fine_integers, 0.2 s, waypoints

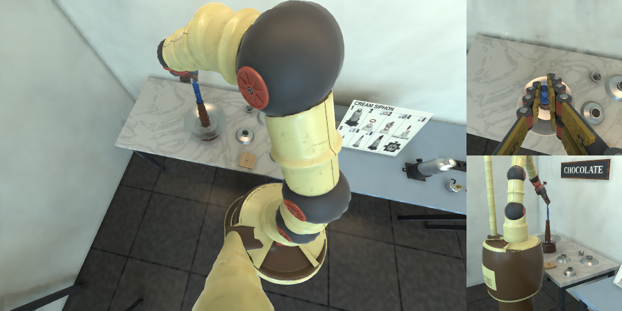R 633 365 493, 58 2 -81, 3 -100 0, 10. Camera 32 195 1069, 36 -1 -93, -1 -100 0
63267,36476,49284,-29837,-493,-9557,1045

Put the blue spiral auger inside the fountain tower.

63330,36464,44144,-29844,-609,-9506,0
